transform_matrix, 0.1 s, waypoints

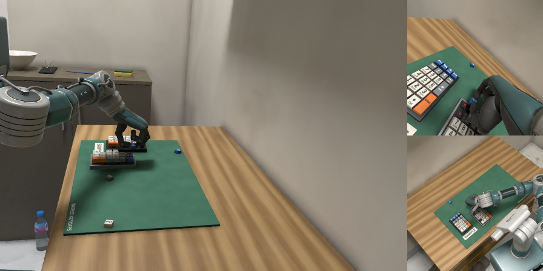R 509 0 49, 0 1 -100, 95 30 0, 5, tips 18 32 107, 18 60 108, 6 45 64, -10 41 58, -21 41 52. Base. Camera 633 -1065 463, 8 95 -32, 99 -5 9
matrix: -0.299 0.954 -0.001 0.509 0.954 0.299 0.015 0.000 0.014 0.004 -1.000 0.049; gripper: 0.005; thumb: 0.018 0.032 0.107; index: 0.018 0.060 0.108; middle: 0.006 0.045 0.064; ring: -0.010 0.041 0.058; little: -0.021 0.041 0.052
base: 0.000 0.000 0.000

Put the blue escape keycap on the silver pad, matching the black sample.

matrix: -0.197 0.980 0.000 0.497 0.980 0.197 0.015 0.008 0.015 0.003 -1.000 0.044; gripper: 0.001; thumb: 0.018 0.037 0.105; index: 0.019 0.054 0.106; little: -0.020 0.040 0.053
